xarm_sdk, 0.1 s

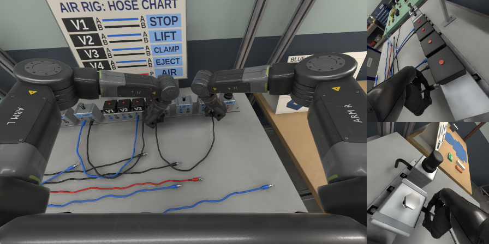R 473 -138 892, -6 17 -98, 3 -98 -17, 0, tips 17 38 106, 19 53 107, 6 45 63, -10 43 56, -22 42 51. L 439 124 891, 2 -17 -98, 23 -96 18, 0, tips 15 -39 106, 19 -54 109, 7 -45 63, -10 -43 56, -22 -42 50. Base. Head 0 54. Camera 66 0 1427, 58 0 -82, 0 -100 0
right.set_servo_cartesian([473.5, -138.0, 892.4, -169.9, 2.9, 2.2])
right.set_gripper_position(0)
right.move_thumb(17.1, 37.6, 106.0)
right.move_index(19.0, 53.1, 107.5)
right.move_middle(6.5, 44.9, 62.7)
right.move_ring(-9.8, 43.1, 55.8)
right.move_little(-21.7, 42.2, 50.6)
left.set_servo_cartesian([438.8, 123.7, 891.4, 169.9, 1.0, 13.3])
left.set_gripper_position(0)
left.move_thumb(14.5, -39.3, 106.2)
left.move_index(18.7, -54.2, 108.6)
left.move_middle(6.6, -45.4, 62.7)
left.move_ring(-9.8, -43.3, 56.1)
left.move_little(-21.9, -42.0, 50.4)
base.move(0.0, 0.0, 0.0)
head.move(-0.1, 54.1)

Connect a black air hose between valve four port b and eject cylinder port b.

right.set_servo_cartesian([477.9, -138.3, 892.3, -170.0, 2.8, 2.2])
right.move_thumb(21.4, 60.5, 89.8)
right.move_index(24.3, 32.5, 91.8)
right.move_middle(6.4, 44.9, 62.6)
right.move_ring(-9.9, 43.4, 55.7)
right.move_little(-21.4, 42.3, 50.5)
left.set_servo_cartesian([429.4, 124.2, 893.6, 169.9, 0.9, 13.3])
left.move_thumb(21.1, -61.4, 89.8)
left.move_index(24.2, -31.7, 91.0)
left.move_middle(6.6, -45.4, 62.9)
left.move_ring(-9.9, -43.4, 56.2)
left.move_little(-21.5, -42.0, 50.4)
head.move(-0.2, 54.0)
